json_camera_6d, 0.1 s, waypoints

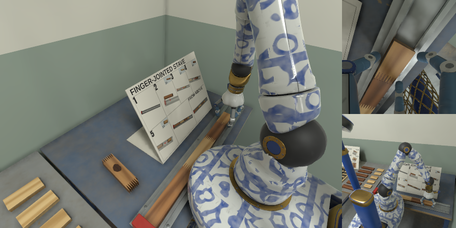R 262 17 785, 0 76 65, 81 38 -44, 76, tips 0 -47 147, 39 23 147, -40 23 146. Base. Camera 556, 5 -75 -66
{"arm": {"position": [0.262, 0.017, 0.785], "rotation": [0.582, -0.528, 0.619, 0.813, 0.377, -0.443], "gripper": 0.076, "thumb": [0.000, -0.047, 0.147], "index": [0.039, 0.023, 0.147], "middle": [-0.040, 0.023, 0.146]}, "base": [0.000, 0.000, 0.000]}

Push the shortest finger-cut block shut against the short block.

{"arm": {"position": [0.262, 0.002, 0.779], "rotation": [0.582, -0.526, 0.621, 0.813, 0.384, -0.437], "gripper": 0.076, "thumb": [0.000, -0.047, 0.147], "index": [0.039, 0.023, 0.147], "middle": [-0.039, 0.023, 0.146]}, "base": [0.000, 0.000, 0.000]}
